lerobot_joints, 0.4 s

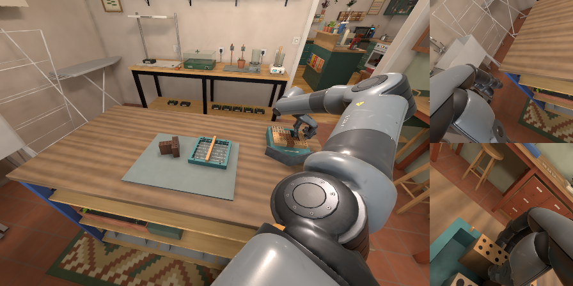R joints 65 108 -104 77 88 -79 125, 275 -776 80, -1 3 -100, -79 -62 -1, 24, tips 17 28 123, 25 68 124, 6 68 125, -14 43 56. L joints 44 70 -9 125 68 -101 48, 535 283 307, 0 0 -100, -100 0 0, 96, tips 17 13 122, 29 -106 123, 6 -107 125, -18 -107 121. Torso joints 633. Base. Head -42 40. Camera 113 -37 540, 56 -52 -64, -67 -74 1
{"right_j1.pos": 65.0, "right_j2.pos": 108.1, "right_j3.pos": -103.9, "right_j4.pos": 77.1, "right_j5.pos": 87.5, "right_j6.pos": -79.3, "right_j7.pos": 124.8, "right_grip.pos": 25, "right_thumb_x.pos": 16.8, "right_thumb_y.pos": 27.5, "right_thumb_z.pos": 123.2, "right_index_x.pos": 25.4, "right_index_y.pos": 68.0, "right_index_z.pos": 124.5, "right_middle_x.pos": 5.6, "right_middle_y.pos": 67.7, "right_middle_z.pos": 124.6, "right_ring_x.pos": -13.6, "right_ring_y.pos": 42.8, "right_ring_z.pos": 56.1, "left_j1.pos": 44.0, "left_j2.pos": 69.9, "left_j3.pos": -9.4, "left_j4.pos": 125.2, "left_j5.pos": 68.0, "left_j6.pos": -101.3, "left_j7.pos": 47.5, "left_grip.pos": 100, "left_thumb_x.pos": 16.9, "left_thumb_y.pos": 12.6, "left_thumb_z.pos": 122.0, "left_index_x.pos": 29.1, "left_index_y.pos": -106.0, "left_index_z.pos": 123.5, "left_middle_x.pos": 5.6, "left_middle_y.pos": -106.9, "left_middle_z.pos": 124.6, "left_ring_x.pos": -18.0, "left_ring_y.pos": -107.0, "left_ring_z.pos": 121.0, "t1.pos": 633.2, "forward.pos": 0.0, "left.pos": 0.0, "turn_left.pos": 0.0, "pan.pos": -42.2, "tilt.pos": 40.4}

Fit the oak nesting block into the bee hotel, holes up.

{"right_j1.pos": 64.5, "right_j2.pos": 107.6, "right_j3.pos": -104.1, "right_j4.pos": 76.8, "right_j5.pos": 87.8, "right_j6.pos": -78.6, "right_j7.pos": 125.0, "right_grip.pos": 30, "right_thumb_x.pos": 16.7, "right_thumb_y.pos": 24.3, "right_thumb_z.pos": 123.5, "right_index_x.pos": 25.5, "right_index_y.pos": 70.9, "right_index_z.pos": 124.8, "right_middle_x.pos": 5.6, "right_middle_y.pos": 70.7, "right_middle_z.pos": 124.8, "right_ring_x.pos": -13.4, "right_ring_y.pos": 42.3, "right_ring_z.pos": 56.6, "left_j1.pos": 44.1, "left_j2.pos": 69.9, "left_j3.pos": -9.5, "left_j4.pos": 125.2, "left_j5.pos": 68.0, "left_j6.pos": -101.3, "left_j7.pos": 47.5, "left_grip.pos": 100, "left_thumb_x.pos": 16.8, "left_thumb_y.pos": 12.6, "left_thumb_z.pos": 122.0, "left_index_x.pos": 29.1, "left_index_y.pos": -106.0, "left_index_z.pos": 123.5, "left_middle_x.pos": 5.6, "left_middle_y.pos": -106.9, "left_middle_z.pos": 124.6, "left_ring_x.pos": -18.0, "left_ring_y.pos": -107.0, "left_ring_z.pos": 121.0, "t1.pos": 633.2, "forward.pos": 0.0, "left.pos": 0.0, "turn_left.pos": 0.0, "pan.pos": -42.1, "tilt.pos": 40.4}
